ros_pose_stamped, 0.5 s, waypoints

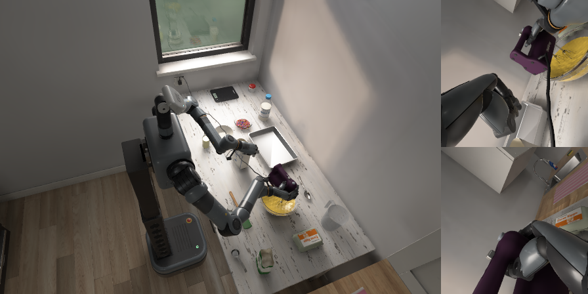R 694 -249 245, 95 30 2, 30 -95 -6, 27, tips 17 18 124, 25 63 123, 6 59 124, -16 81 121. L 565 28 235, 49 14 -86, -76 54 -35, 0, tips 23 -43 81, 23 -47 124, 6 -44 75, -13 -41 67. Base. Camera -47 -807 1552, 26 57 -78, 94 -35 6
right_pose: {position: {x: 0.6937, y: -0.2489, z: 0.2452}, orientation: {x: -0.694, y: -0.083, z: -0.703, w: 0.130}}
right_gripper: {position: 0.0268}
right_thumb: {thumb_x: 0.0167, thumb_y: 0.0180, thumb_z: 0.1244}
right_index: {index_x: 0.0250, index_y: 0.0631, index_z: 0.1234}
right_middle: {middle_x: 0.0056, middle_y: 0.0595, middle_z: 0.1240}
right_ring: {ring_x: -0.0156, ring_y: 0.0809, ring_z: 0.1205}
left_pose: {position: {x: 0.5651, y: 0.0277, z: 0.2350}, orientation: {x: -0.475, y: 0.840, z: -0.064, w: 0.256}}
left_gripper: {position: 0.0000}
left_thumb: {thumb_x: 0.0232, thumb_y: -0.0434, thumb_z: 0.0806}
left_index: {index_x: 0.0235, index_y: -0.0471, index_z: 0.1237}
left_middle: {middle_x: 0.0056, middle_y: -0.0440, middle_z: 0.0751}
left_ring: {ring_x: -0.0131, ring_y: -0.0407, ring_z: 0.0668}
base: {forward: 0.0000, left: 0.0000, turn_left: 0.000}

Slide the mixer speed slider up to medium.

right_pose: {position: {x: 0.6978, y: -0.2133, z: 0.2476}, orientation: {x: -0.696, y: -0.079, z: -0.700, w: 0.137}}
right_gripper: {position: 0.0124}
right_thumb: {thumb_x: 0.0236, thumb_y: 0.0518, thumb_z: 0.1173}
right_index: {index_x: 0.0228, index_y: 0.0422, index_z: 0.1161}
right_middle: {middle_x: 0.0056, middle_y: 0.0557, middle_z: 0.1226}
right_ring: {ring_x: -0.0186, ring_y: 0.0744, ring_z: 0.1204}
left_pose: {position: {x: 0.5637, y: 0.0278, z: 0.2359}, orientation: {x: -0.475, y: 0.839, z: -0.064, w: 0.257}}
left_thumb: {thumb_x: 0.0233, thumb_y: -0.0443, thumb_z: 0.0802}
left_index: {index_x: 0.0235, index_y: -0.0479, index_z: 0.1231}
left_middle: {middle_x: 0.0056, middle_y: -0.0444, middle_z: 0.0748}
left_ring: {ring_x: -0.0126, ring_y: -0.0405, ring_z: 0.0674}
